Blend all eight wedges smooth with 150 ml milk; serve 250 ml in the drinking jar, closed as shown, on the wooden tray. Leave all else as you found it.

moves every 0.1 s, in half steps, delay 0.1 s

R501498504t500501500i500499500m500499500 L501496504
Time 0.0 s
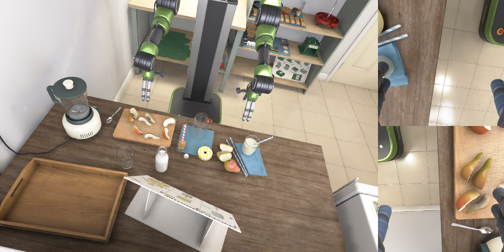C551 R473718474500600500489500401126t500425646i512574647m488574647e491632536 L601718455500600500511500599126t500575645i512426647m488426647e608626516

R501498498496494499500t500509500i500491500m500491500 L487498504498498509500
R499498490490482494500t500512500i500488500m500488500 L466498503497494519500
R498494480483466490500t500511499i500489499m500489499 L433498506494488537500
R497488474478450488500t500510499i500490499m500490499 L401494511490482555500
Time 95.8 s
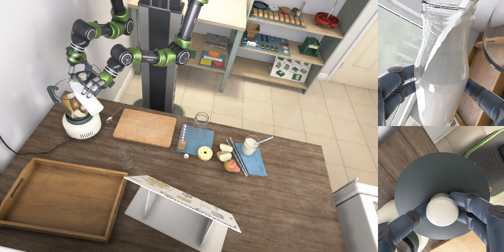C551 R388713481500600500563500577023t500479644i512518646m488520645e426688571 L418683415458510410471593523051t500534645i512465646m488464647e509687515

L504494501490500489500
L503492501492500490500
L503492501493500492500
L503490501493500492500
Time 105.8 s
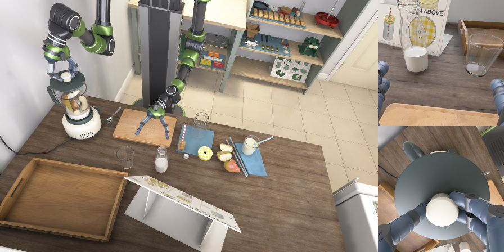C551 R393676435500600500563500578023t500479644i512518646m488520645e413681508 L482736417492534406401506510126t500575645i512426646m488426646e531690544

R502540499 L378512603511530484500
R500532500 L374514598511532484500
R501528502 L374516596510532484500
R501524502 L371516595508530485500
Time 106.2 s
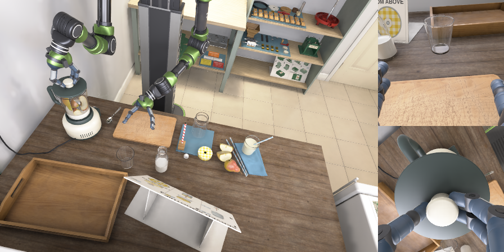C551 R394683434500600500563500578023t500479644i512518646m488520645e414683512 L460739434480542411405514528126t500575645i512426646m488426646e538689545

R501522502 L371516593508528485500
L366516591506526485500
L364514585506522487500
R499508504t500532483i500476490m500475490 L356512575505518490500
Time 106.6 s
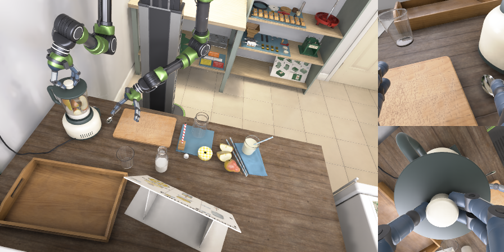C551 R394684434499600499563501578022t500479644i512518645m488520645e414683513 L440742448471546416411521542126t500575645i512426646m488426646e537690539

R499498504 L356510566504512492500
R499496504 L359504551
L371500538503502497500
L395496526504498499500
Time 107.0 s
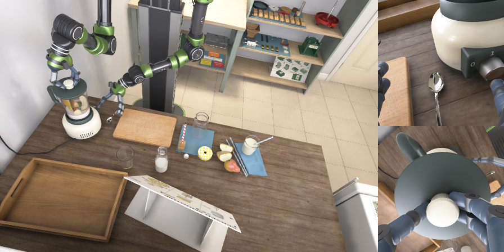C551 R394683434500600500563500578022t500480644i512518646m488520645e413683513 L420743456469548418414523546126t500575645i512426646m488426646e529691532

L422496517
L453498511503498501500
hold
hold
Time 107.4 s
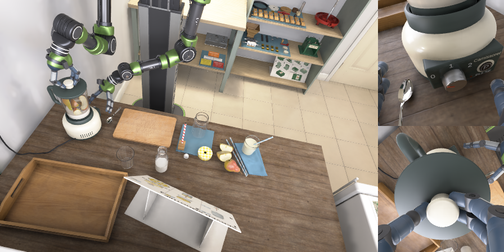C551 R394683434500600500563500578022t500480644i512518646m488520646e414683513 L408743458471550418414523545126t500575645i512426646m488426646e518690527

hold
hold
hold
hold
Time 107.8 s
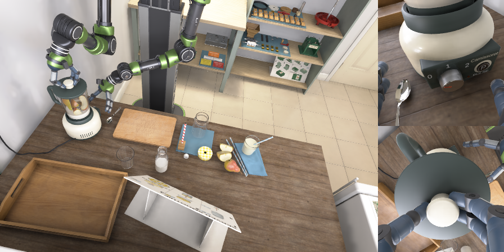C551 R394683434500600500563500578022t500480644i512518646m488520646e413683513 L407743458470550419414522545126t500575645i512426646m488426646e517690527

hold
L501498502
hold
hold
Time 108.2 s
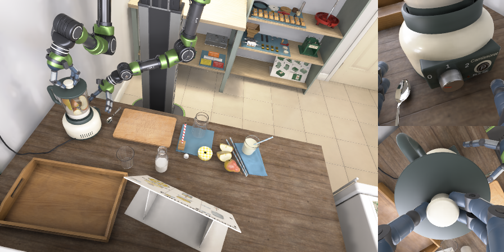C551 R394683434500600500563500578022t500480644i512518646m488520646e413683513 L407743458470550419414522545126t500575645i512426646m488426646e517690527

hold
hold
hold
hold
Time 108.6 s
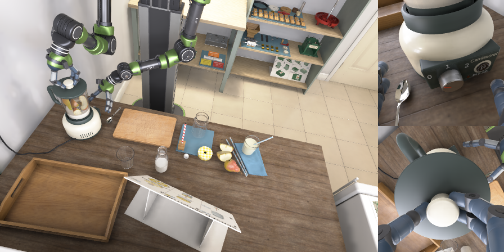C551 R394683434500600500563500578022t500480644i512518646m488520646e413683513 L407743458470550419414522545126t500575645i512426646m488426646e517690527

hold
hold
hold
Rt500531484i500475489m500473489
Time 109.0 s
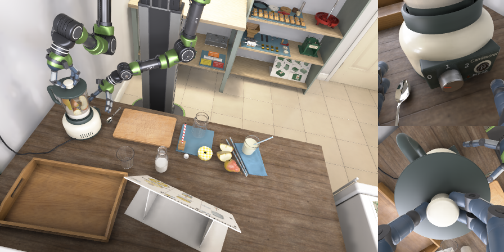C551 R394683434500600500563500578022t500480644i512518646m488520646e413683513 L407743458470550419414522545126t500575645i512426646m488426646e517690527

L501498497
L501498483
L499498471
L497498465
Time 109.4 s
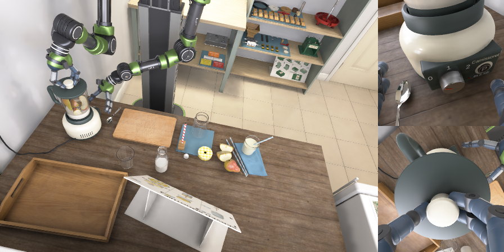C551 R394683434500600500563500578022t500480644i512518646m488520646e413683513 L407743456470550419414522545126t500575645i512426646m488426646e516690527

L498500469
L498500473
L498498480
L498498486
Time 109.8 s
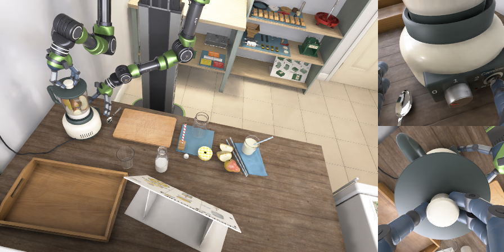C551 R394683434500600500563500578022t500480644i512518646m488520646e413683513 L407743452470550419414522545126t500575645i512426646m488426646e514689525

hold
hold
hold
Lt500498501
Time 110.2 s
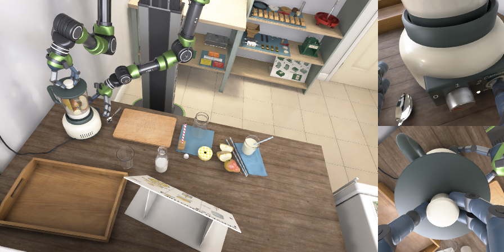C551 R394683434500600500563500578022t500480644i512518646m488520646e413683513 L407743451470550419414522546126t500576645i512426646m488426646e514689525

hold
hold
hold
Lt500498501
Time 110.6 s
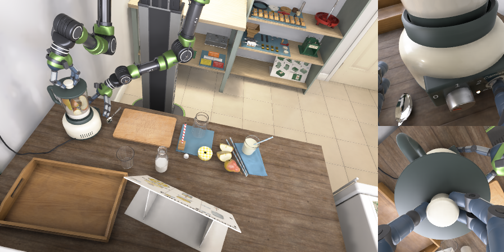C551 R394683434500600500563500578022t500480644i512518646m488520646e413683513 L407743451470550419414522546126t500576645i512426646m488426646e514689525

hold
Lt500497501
hold
hold
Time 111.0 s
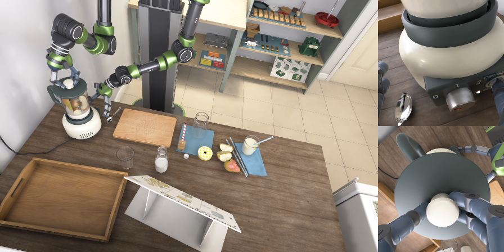C551 R394683434500600500563500578022t500480644i512518646m488520646e413683513 L407743451470550419414522546126t500576645i512426646m488426646e514689525

hold
Lt500497502
hold
hold
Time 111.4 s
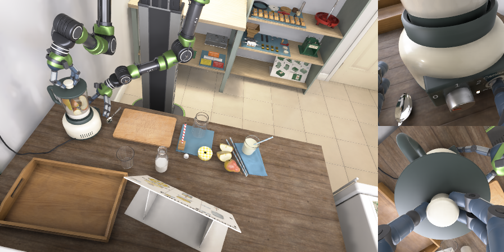C551 R394683434500600500563500578022t500480644i512518646m488520646e413683513 L407743451469550419414522546126t500576645i512426646m488426646e514689525

hold
hold
hold
hold
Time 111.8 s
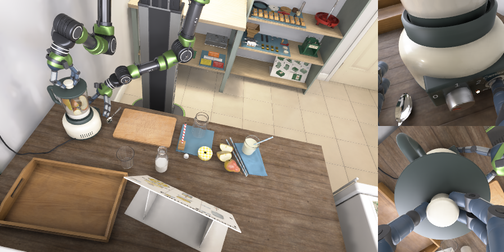C551 R394683434500600500563500578022t500480644i512518646m488520646e413683513 L407743451469550419414522546126t500575646i512426646m488426646e514689525

hold
hold
hold
hold
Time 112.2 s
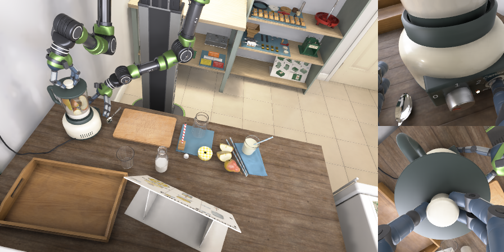C551 R394683434500600500563500578022t500480644i512518646m488520646e413683513 L407743451469550419414522546126t500575646i512426646m488426646e514689525

Lt500496501
hold
hold
hold
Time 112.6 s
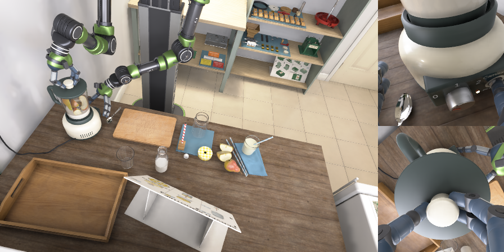C551 R394683434500600500563500578022t500480644i512518646m488520646e413683513 L406743451469550419414522546126t500575645i512426646m488426646e514689525

hold
hold
hold
hold
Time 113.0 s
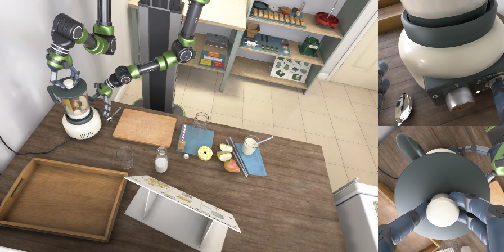C551 R394683434500600500563500578022t500480644i512518646m488520646e413683513 L406743451469550419414522546126t500575645i512426646m488426646e514689525

hold
hold
hold
hold
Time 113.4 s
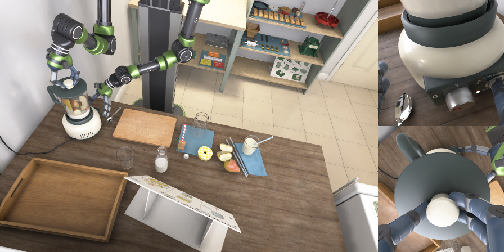C551 R394683434500600500563500578022t500480644i512518646m488520646e413683513 L406743451469550419414522546126t500575645i512426646m488426646e514689525

hold
hold
hold
hold
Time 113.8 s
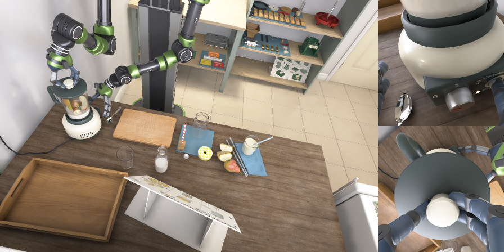C551 R394683434500600500563500578022t500480644i512518646m488520646e413683513 L406743451469550419414522546126t500575645i512426646m488426646e514689525

hold
hold
hold
hold
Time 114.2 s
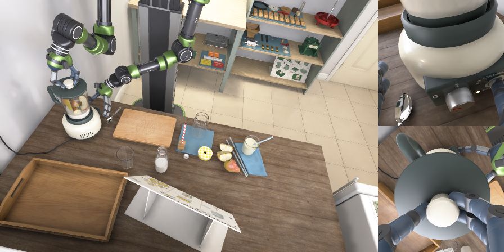C551 R394683434500600500563500578022t500480644i512518646m488520646e413683513 L406743451469550419414522546126t500575645i512426646m488426646e514689525

hold
hold
hold
hold
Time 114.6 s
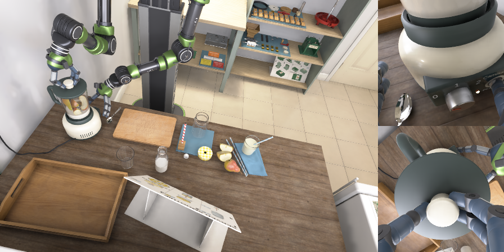C551 R394683434500600500563500578022t500480644i512518646m488520646e413683513 L406743451469550419414522546126t500575645i512426646m488426646e514689525

Lt500497502
hold
Rt500531485i500474488m500473488
hold
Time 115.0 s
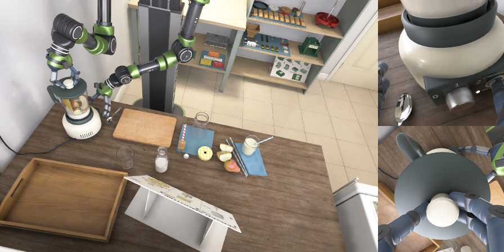C551 R394683434500600500563500578022t500480644i512518646m488520646e413683513 L407743451469550419414522546126t500575646i512426646m488426646e514689525

hold
Lt500496501
hold
hold
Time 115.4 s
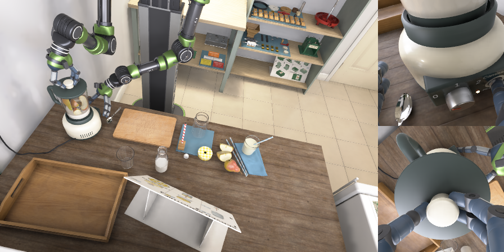C551 R394683434500600500563500578022t500480644i512518646m488520645e413683513 L407743451469550419414522546126t500575646i512426646m488426646e514689525

hold
hold
hold
hold
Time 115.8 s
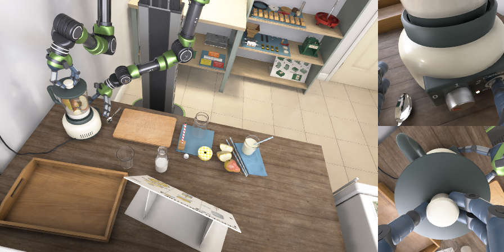C551 R394683434500600500563500578022t500480644i512518646m488520645e413683513 L406743451469550419414522546126t500575645i512426646m488426646e514689525

hold
hold
hold
hold
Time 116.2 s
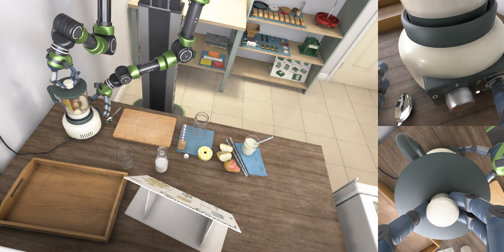C551 R394683434500600500563500578022t500480644i512518646m488520645e413683513 L406743451469550419414522546126t500575645i512426646m488426646e514689525

hold
hold
hold
hold
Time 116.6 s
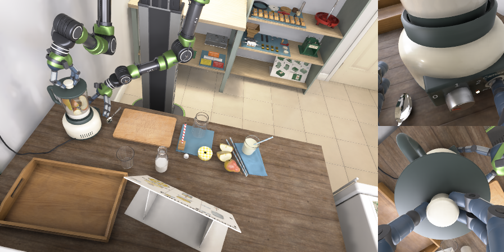C551 R394683434500600500563500578022t500480644i512518646m488520645e413683513 L406743451469550419414522546126t500575645i512426646m488426646e514689525

hold
hold
hold
hold
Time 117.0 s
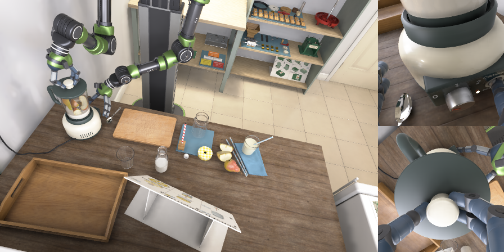C551 R394683434500600500563500578022t500480644i512518646m488520645e413683513 L406743451469550419414522546126t500575645i512426646m488426646e514689525

hold
hold
hold
hold
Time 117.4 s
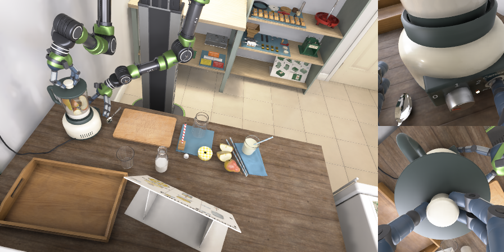C551 R394683434500600500563500578022t500480644i512518646m488520645e413683513 L406743451469550419414522546126t500575645i512426646m488426646e514689525

hold
hold
hold
hold
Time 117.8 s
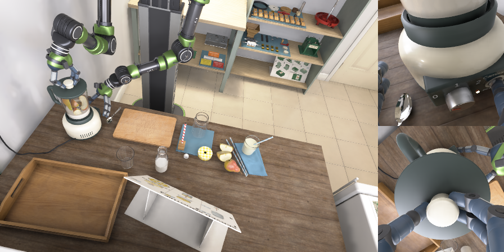C551 R394683434500600500563500578022t500480644i512518646m488520645e413683513 L406743451469550419414522546126t500575645i512426646m488426646e514689525

hold
hold
hold
Lt500497502
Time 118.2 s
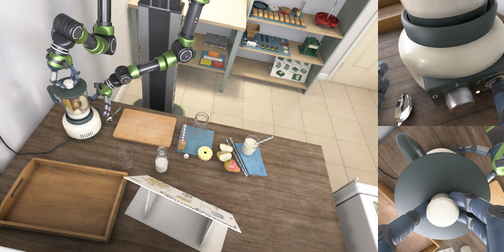C551 R394683434500600500563500578022t500480644i512518646m488520645e413683513 L406743451469550419414522546126t500575645i512426646m488426646e514689525

hold
Lt500496502
hold
hold
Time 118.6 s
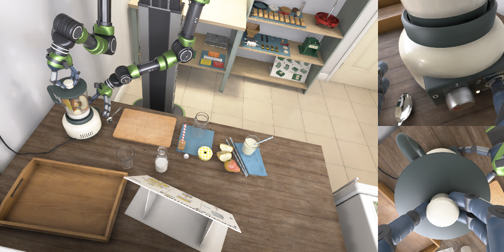C551 R394683434500600500563500578022t500480644i512518646m488520645e413683513 L407743451469550419414522546126t500575646i512426646m488426646e514689525

hold
hold
hold
hold
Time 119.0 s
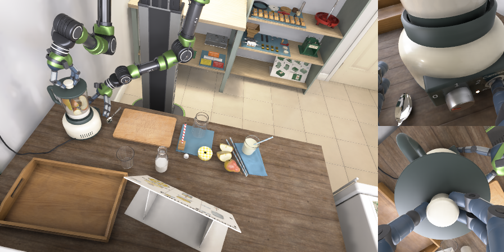C551 R394683434500600500563500578022t500480644i512518646m488520645e413683513 L406743451469550419414522546126t500575646i512426646m488426646e514689525

hold
hold
Lt500497501
hold
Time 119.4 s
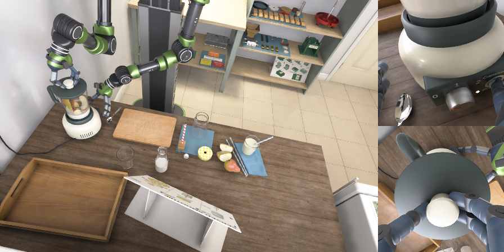C551 R394683434500600500563500578022t500480644i512518646m488520645e413683513 L406743451469550419414522546126t500575646i512426646m488426646e514689525

hold
hold
hold
Lt500496501
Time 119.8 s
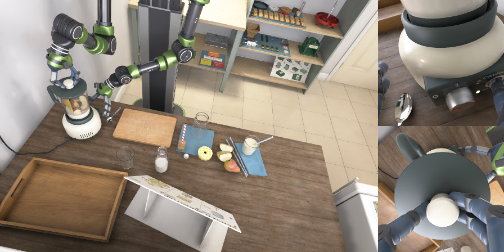C551 R394683434500600500563500578022t500480644i512518646m488520645e413683513 L407743451469550419414522546126t500575646i512426646m488426646e514689525

hold
hold
hold
hold
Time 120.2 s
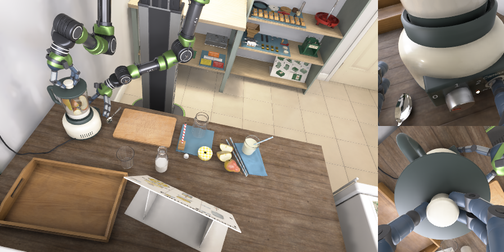C551 R394683434500600500563500578022t500480644i512518646m488520645e413683513 L406743451469550419414522546126t500575645i512426646m488426646e514689525

hold
hold
hold
hold
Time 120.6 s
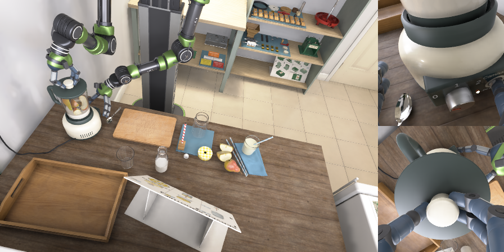C551 R394683434500600500563500578022t500480644i512518646m488520645e413683513 L406743451469550419414522546126t500575645i512426646m488426646e514689525

hold
hold
hold
hold
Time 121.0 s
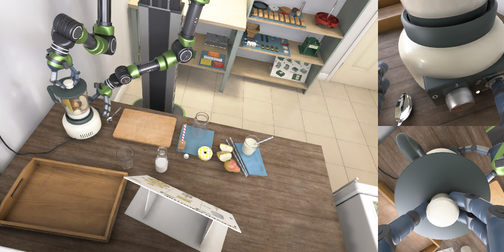C551 R394683434500600500563500578022t500480644i512518646m488520645e413683513 L406743451469550419414522546126t500575645i512426646m488426646e514689525

Rt500530486m500472488 Lt500496502
hold
hold
hold
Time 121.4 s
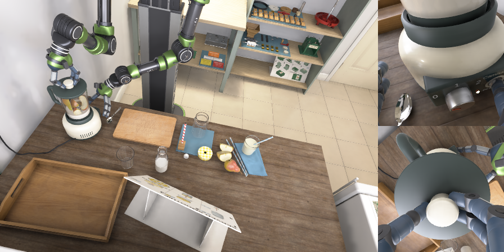C551 R394683434500600500563500578023t500479644i512518646m488520645e414683513 L406743451469550419414522546126t500575645i512426646m488426646e514689525

hold
hold
hold
hold
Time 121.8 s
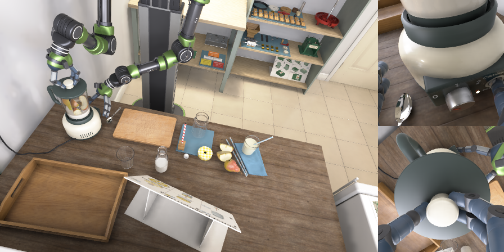C551 R394683434500600500563500578023t500479644i512518646m488520645e414683513 L406743451469550419414522546126t500575645i512426646m488426646e514689525

hold
Lt500496502
hold
hold
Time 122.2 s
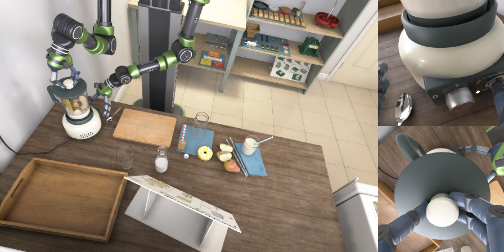C551 R394683434500600500563500578023t500479644i512518646m488520645e414683513 L406743451469550419414522546126t500575646i512426646m488426646e514689525

hold
hold
hold
hold
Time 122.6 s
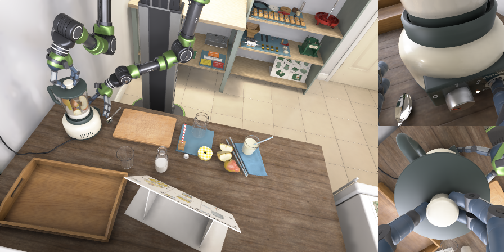C551 R394683434500600500563500578023t500479644i512518646m488520645e414683513 L406743451469550419414522546126t500575646i512426646m488426646e514689525

hold
hold
hold
hold
